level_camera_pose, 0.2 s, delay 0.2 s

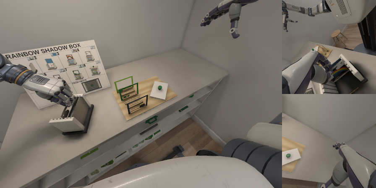R 311 123 452, 0 100 0, -26 0 97, 96, tips 15 -37 106, 21 130 107, 4 130 108, -12 131 104, -31 125 84. L -320 327 235, 11 99 -1, -99 11 2, 2, tips 16 -40 122, 21 -58 124, 4 -56 123, -10 -40 66, -22 -39 59. Base. Camera 469, 0 75 67, 100 0 0
R578531363500600500474500597096t500500500i500500500m500500500r500500500l500500500 L420582309511599499401511502002t500500500i500500500m500500500r500500500l500500500 B500500500

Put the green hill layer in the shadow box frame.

Ri500499500 L429574318508600502406509468016t499509502i502495501m501493501
